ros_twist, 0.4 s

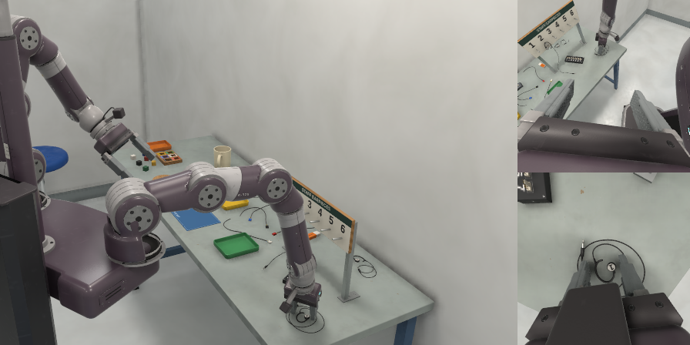R 475 -428 19, 32 5 -95, 13 -99 -1, 49. L 323 31 416, 20 -73 -65, -97 -4 -25, 94. Base. Camera -694 -931 1024, 79 45 -41, 51 -86 3

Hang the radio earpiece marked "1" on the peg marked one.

right_twist: {linear: {x: -0.001, y: 0.000, z: -0.014}, angular: {x: 0.00, y: 0.00, z: 0.00}}
right_gripper: {position: 0.049}
left_twist: {linear: {x: 0.000, y: 0.001, z: 0.000}, angular: {x: 0.00, y: 0.00, z: 0.00}}
left_gripper: {position: 0.094}
cmd_vel: {linear: {x: 0.000, y: 0.000}, angular: {z: 0.000}}
